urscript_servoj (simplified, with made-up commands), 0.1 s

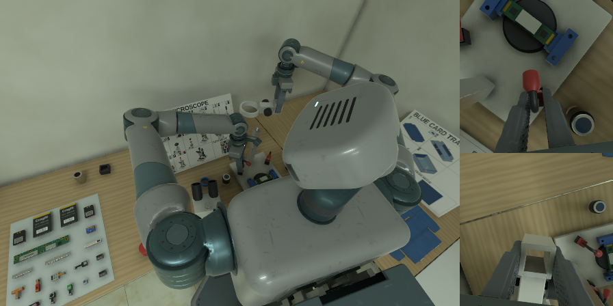R joints 91 41 -82 93 -90 101 -25, 645 -270 268, -2 -6 -100, -97 22 0, 40. L joints 82 13 -102 103 85 -70 -34, 489 -66 70, -11 -14 -98, -82 57 0, 19. Torso joints 752. Base. Camera -62 220 909, 59 -24 -77, -29 -95 8
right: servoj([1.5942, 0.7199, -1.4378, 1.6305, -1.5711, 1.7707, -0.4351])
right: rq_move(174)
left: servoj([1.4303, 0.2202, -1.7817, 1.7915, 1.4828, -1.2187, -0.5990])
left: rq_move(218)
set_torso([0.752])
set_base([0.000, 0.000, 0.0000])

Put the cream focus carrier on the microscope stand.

right: servoj([1.5945, 0.7234, -1.4335, 1.6324, -1.5671, 1.7677, -0.4360])
right: rq_move(194)
left: servoj([1.4211, 0.2184, -1.7872, 1.7877, 1.4724, -1.2132, -0.5977])
left: rq_move(255)
set_base([0.000, 0.000, -0.0006])
